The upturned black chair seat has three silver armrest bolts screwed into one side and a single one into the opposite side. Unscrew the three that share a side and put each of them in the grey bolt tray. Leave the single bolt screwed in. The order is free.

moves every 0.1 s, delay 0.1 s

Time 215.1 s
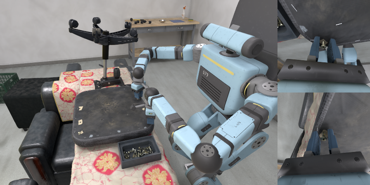C532 R500667501500600500419500441022e522624598 L516668439500600500537500593022e557628347

R500500500500557500500 L500500500500557500500
R500500500500557500500 L500500499500557500500
R500500500500557500500 L500500499500557500500
R501500500500557500500e501504500 L500500500500557500500
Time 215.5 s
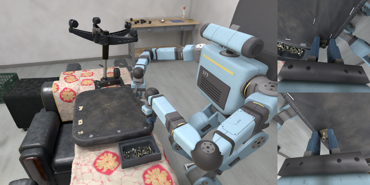C532 R500667501500600500403500525022e523627598 L516668438500600500595500530022e557624347

R500500500500557500500 L500500500500557500500
R500500500500557500500 L500500500500557500500
R500500500500557500500 L500500500500556500500
R500500500500557500500 L500500500500556499500
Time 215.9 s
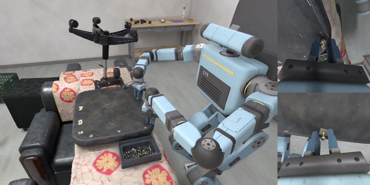C532 R500667501500600500458500591022e523630598 L516668439500600500584500445022e556621347

R500500500500557500500 L500499500500557499500
R500500500500557500500e501505499 L500500501500557500500
R500500500501557500500 L500500500500557500500
R500500500501557500500 L500500500500557500500
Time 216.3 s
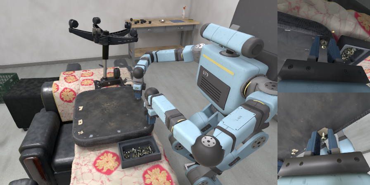C532 R500667501500600500544500590022e524633597 L516669439500600500511500401022e556618347

R500500500500557500500 L499500500500557500500
R500500500500557500500 L500500500500557500500
R500500500500552500478e501505499 L500500500500553500478
R500500500500532500500 L500500500500532500500
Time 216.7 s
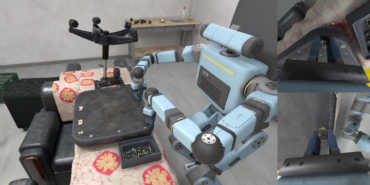C532 R500667501500600500597500523022e525636596 L516668439500600500431500428022e555616347

R500500500500511500500 L500499500500511500500
hold
R500500500500495500500 L500499500500495500500
R500500500500475500500 L500499500500474500500
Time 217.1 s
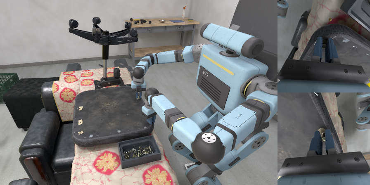C532 R500667501500600500600500505012e525636596 L516668439500600500419500442011e555615347

R500500500500453500500 L500499500500453500500e500500500
R500500500500444500500 L500499500500444500500
R500500500500442500500 L501499500500443500500
R500500500500442500500 L501499500500443500500
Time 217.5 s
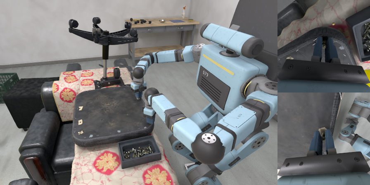C532 R500667501500600500572500569012e524633597 L516668438500600500476500403011e556617346

R500500500500443500500 L501499500500442500500
R500500500500442500500 L501499501500442500500
R500500500500442500500e498490501 L501499501500442500500
R500500500500442500500 L501499501500442500500
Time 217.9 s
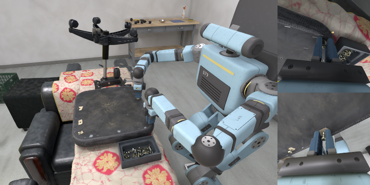C532 R500667501500600500491500600012e523630598 L516668438500600500561500421011e556620347

R500500500500442500500 L500499501501442500500
R500500501500443500500 L500499501501443500500
R500500501500443500500 L500499501500443500500
R500500501500442500500 L500499501500442500500
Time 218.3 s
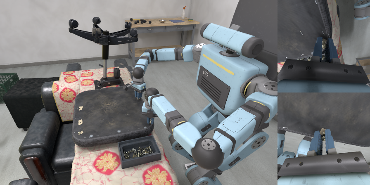C532 R500667501500600500417500556012e523627598 L516668438500600500600500498011e556623347

R500500501500442500500 L500499501500442500500
R500500501500442500500e499492502 L500499501500442500500
R500500501500442500500 L500499501500442500500
R500500501500443500500 L500499501500443500500
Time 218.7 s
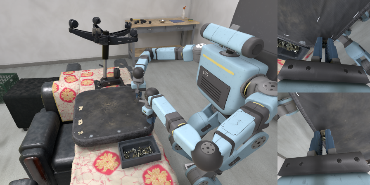C532 R500667501500600500405500469012e522624598 L516668438500600500563500577011e557628347

R500500501500443500500 L500499501500443500500
R500500501500442500500 L500499501500442501500e501506501
R500500500500442500500 L500499501500442501500
R500499500500443500500e499493501 L500499500500443500500
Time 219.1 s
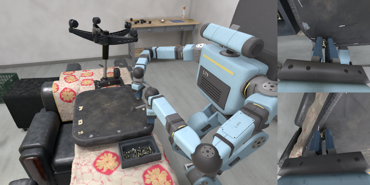C532 R500667501500600500465500406012e522622598 L516668438500600500479500598011e558631348

R499499500500443500500 L500498500500443500500
R499499500500442500500 L500498500500442500500
R500499500500442500500 L500498500500442500500
R500498500500442500500 L500497500500442500500
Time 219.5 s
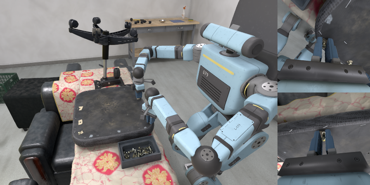C532 R500667501500600500551500414012e522620598 L516668439500600500411500545011e559637349

R500498500500446500500e499492501 L500497500500446500500
R500498500500468500500 L500497500500468500500
R500498500500490500500 L500497500500490500500
hold
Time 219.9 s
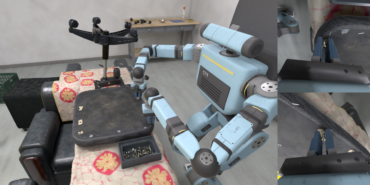C532 R500667501500600500592500460012e521618598 L516668438501600500401501485011e559640350

hold
R500499500500504500510 L500498500500504501510
R500500500500511500500 L500499500500511501500
R500500500500529500500 L500499500500529500500
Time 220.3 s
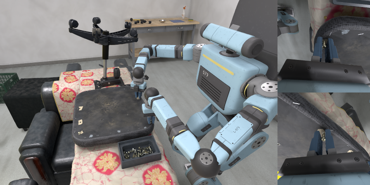C532 R500667501500600500590500456012e521618598 L516668439500600500401500489021e559639350

R500500500500548500500 L501502500500548499500
R500501500500556500500 L500502500500556500500
R500501500500557500500 L500500500500557500500
R500500500500557500500 L501500500500557500500
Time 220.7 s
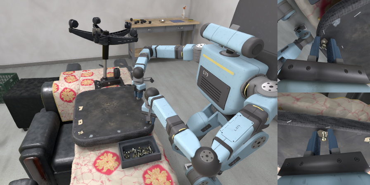C532 R500667501500600500538500407022e522621598 L516668439500600500419500558021e558634349

R500500500500557500500e500502499 L500500500500557500500
R500500500500557500500 L500500500500557500500
R500500500500557500500 L500499500500557500500
R501500500500557500500 L500500500500557500500
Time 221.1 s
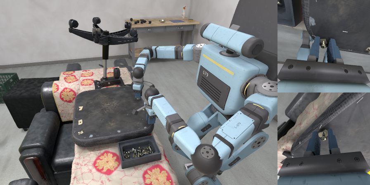C532 R500667501500600500452500412022e522622598 L516668439500600500493500600021e557630348

R500500500500557500500 L500500500500557500500
R500500500500556500500 L500500500500557500500
R500500500500556500500 L500500500500556500500
R500500500500557500500e501503501 L500500500500557500500
